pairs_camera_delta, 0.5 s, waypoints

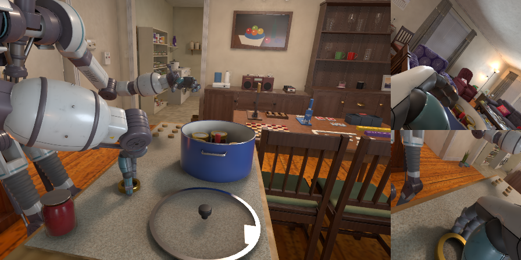R -217 172 763, -5 95 32, -24 -32 92, 69, tips 21 13 153, 34 103 155, 9 100 155. L -62 -213 1195, -18 54 -83, -97 5 24, 85, tips 21 -5 153, 33 -110 154, 9 -110 154. Base. Camera 442, 4 -95 -32

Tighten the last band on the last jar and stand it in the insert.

R: position x=-6 y=-7 z=-15 rotation rx=+0.0 ry=-0.9 rz=-0.3 grip=-18 thumb thumb_x=+1 thumb_y=+9 thumb_z=+0 index index_x=+0 index_y=-5 index_z=+0 middle middle_x=+0 middle_y=-4 middle_z=+0 | L: position x=+0 y=+0 z=+0 rotation rx=+0.2 ry=+0.1 rz=+0.0 grip=-1 thumb thumb_x=+0 thumb_y=-1 thumb_z=+0 index index_x=+0 index_y=+0 index_z=+0 middle middle_x=+0 middle_y=+0 middle_z=+0 | base forward=+0 left=+0 turn_left=+0.0
